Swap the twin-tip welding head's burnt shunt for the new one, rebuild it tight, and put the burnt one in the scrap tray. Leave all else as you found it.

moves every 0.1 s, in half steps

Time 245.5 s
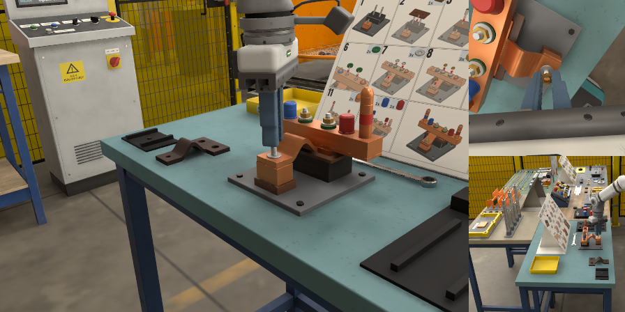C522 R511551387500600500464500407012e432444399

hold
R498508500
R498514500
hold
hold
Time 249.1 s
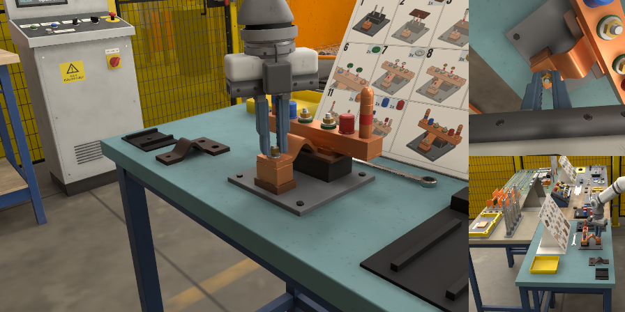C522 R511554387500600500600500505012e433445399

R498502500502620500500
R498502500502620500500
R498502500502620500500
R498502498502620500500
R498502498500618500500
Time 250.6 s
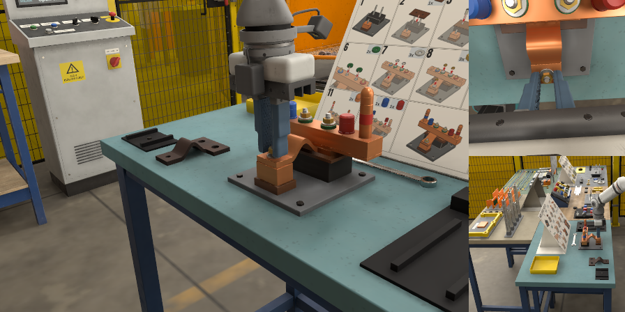C522 R511554387500600500571500430017e433445399

R500498500498376500500
R500498500500376500500
R500498500500376502500
R500498500498378500500
R500500500498378500500
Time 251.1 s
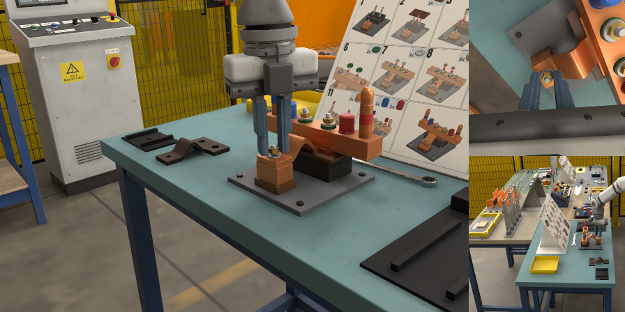C522 R511554387500600500595500531017e433445399

R498500500500376500500
R500500500500376502500
R500498500498376500500
R500498500498376500500
R500498500500378500500
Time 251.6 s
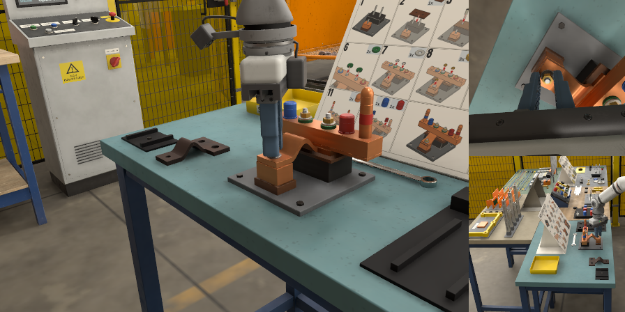C522 R511554387500600500527500596017e433445399

R500500500500378502500
R500500500498376500500
R500498500498376500500
R500498500498376500500
R500498500500378500500
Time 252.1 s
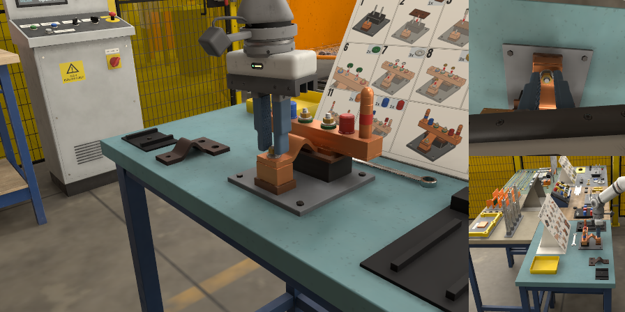C522 R511553387500600500420500560017e433445399

R498500500500378500500
R498498500498376500500
R500500500498376500500
R500498500498384500483
R500500500500426500500
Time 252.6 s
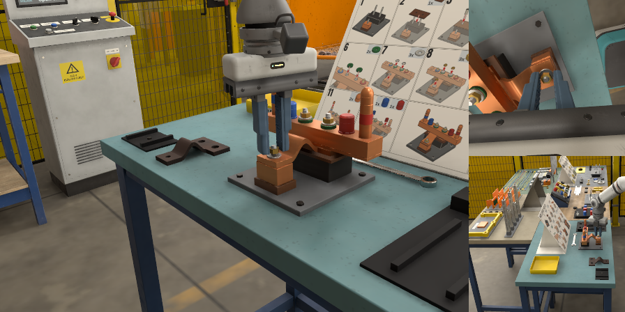C522 R511553387500600500405500467017e433445399

R500498500500470500500
hold
R498500498
hold
hold
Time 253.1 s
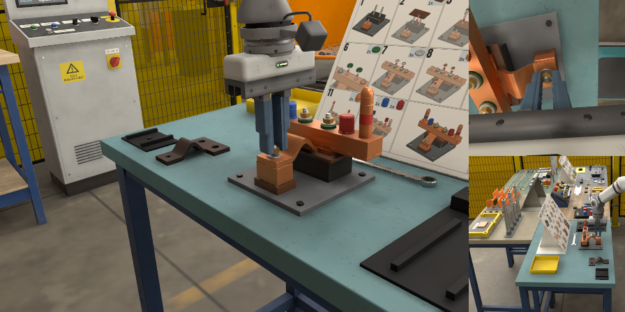C522 R511553387500600500415500447012e433445399

R498500498500548500500
R498500498500598500500
R498500498502622500500
R498500498502624500500
R498500498500626500500
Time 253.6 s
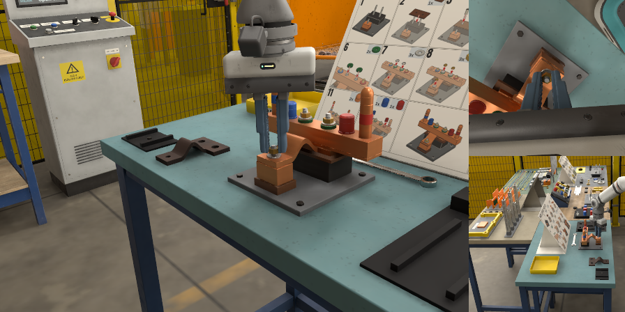C522 R511553387501600500404500529012e433445399

R498500498500626500500
R498500498502626500500
R498500498502624500500
R498500498502624500500
R498500498500626500500
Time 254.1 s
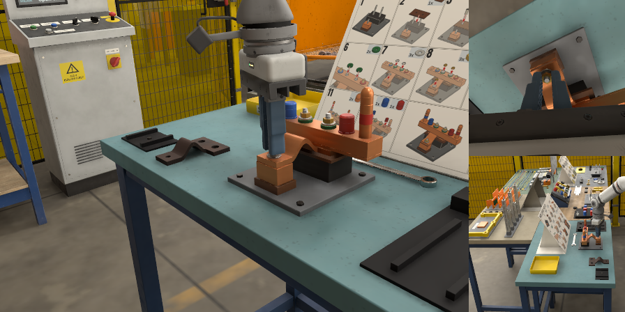C522 R511553387501600500481500598012e433445399

R498500498500626500500
R498500498502626500500
R498500498502624500500
R498500498502624500500
R498500498502626500500
